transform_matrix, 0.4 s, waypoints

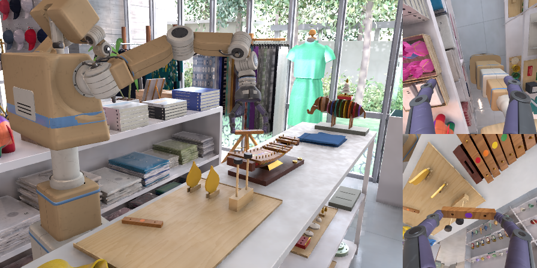R 405 -574 230, -19 -25 -95, 80 -60 0, 96, tips 0 -59 147, 0 54 147. L 332 240 255, 0 0 -100, 0 -100 0, 126, tips 0 75 146, 0 -74 147. Base. Camera -510 -1214 498, 70 67 -25, 69 -72 1
right matrix: 0.567 0.802 -0.187 0.405 0.764 -0.597 -0.246 -0.574 -0.309 -0.004 -0.951 0.230; gripper: 0.096; thumb: 0.000 -0.059 0.147; index: 0.000 0.054 0.147
left matrix: 1.000 0.001 -0.001 0.332 0.001 -1.000 0.001 0.240 -0.001 -0.001 -1.000 0.255; gripper: 0.126; thumb: 0.000 0.075 0.146; index: 0.000 -0.074 0.147
base: 0.000 0.000 0.000

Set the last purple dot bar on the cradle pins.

right matrix: 0.567 0.802 -0.187 0.406 0.764 -0.597 -0.246 -0.574 -0.309 -0.004 -0.951 0.230; gripper: 0.081; thumb: 0.000 -0.045 0.148; index: 0.000 0.032 0.147
left matrix: 1.000 0.001 -0.001 0.333 0.001 -1.000 0.000 0.240 -0.001 0.000 -1.000 0.255
base: 0.076 0.014 -0.003
